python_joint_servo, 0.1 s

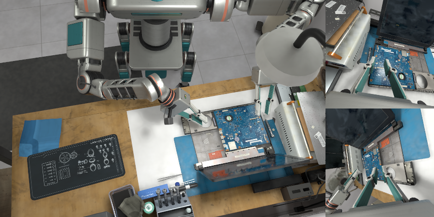R joints 97 2 -50 92 -146 92 40, 671 172 109, 21 72 -66, 16 -69 -71, 16. L joints 64 89 -22 138 83 -82 -93, 623 433 93, 70 4 -71, 14 -99 8, 31. Torso joints 86. Camera 1076 -15 1135, -41 3 -91, 2 100 3
right.servo_j([1.699, 0.029, -0.874, 1.606, -2.540, 1.603, 0.700])
right.gripper.move(0.016)
left.servo_j([1.114, 1.562, -0.391, 2.411, 1.442, -1.423, -1.624])
left.gripper.move(0.031)
torso.move(0.086)

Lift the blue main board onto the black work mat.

right.servo_j([1.702, -0.074, -0.931, 1.418, -2.531, 1.476, 0.704])
left.servo_j([1.078, 1.529, -0.423, 2.386, 1.353, -1.421, -1.581])
left.gripper.move(0.029)
